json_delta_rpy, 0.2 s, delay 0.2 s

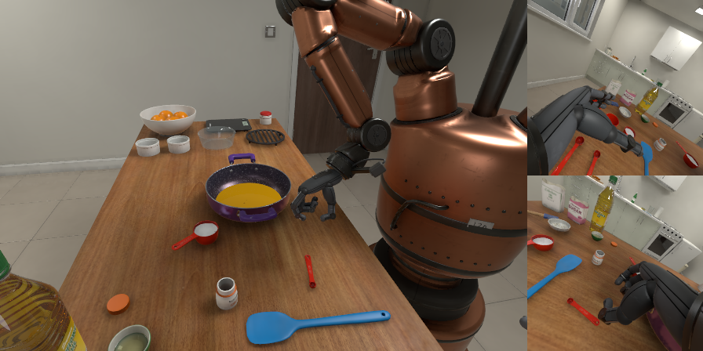R 398 -241 124, 33 18 -93, 59 -80 6, 18, tips 14 18 91, 14 60 92, 5 37 62, -8 34 55. L 575 72 210, -5 -98 -18, -100 5 0, 81, tips 13 10 103, 18 -89 104, 3 -89 105, -11 -90 102. Camera 853 -67 501, -73 -48 -49, -56 83 2

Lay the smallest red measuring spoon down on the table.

{}
